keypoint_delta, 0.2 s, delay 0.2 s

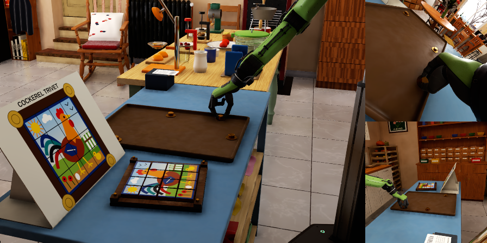R 153 580 1530, 0 100 0, -99 0 15, 15, tips 15 31 124, 24 61 125, 6 61 125, -10 40 64. Base. Camera 605, 0 37 93, 100 -1 0

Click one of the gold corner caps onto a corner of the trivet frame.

R504470499478501505508500500t501510498i499493498m500495498r500500495 B500500500
